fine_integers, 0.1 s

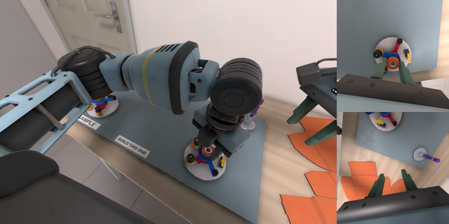R 495 -181 166, 1 0 -100, 89 46 1, 46. L 422 -4 74, 0 0 -100, -54 -84 0, 34. Base. Head 22 47. Camera 217 30 414, 63 26 -73, 38 -93 0
49489,-18134,16568,16345,26802,101,4618,42220,-424,7373,30123,-8809,-5,3444,0,0,0,3856,8211

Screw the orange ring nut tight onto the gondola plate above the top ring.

49465,-18153,16585,16345,26801,102,4618,42222,-424,7538,30144,-8737,1,4693,-8,6,0,3831,8215
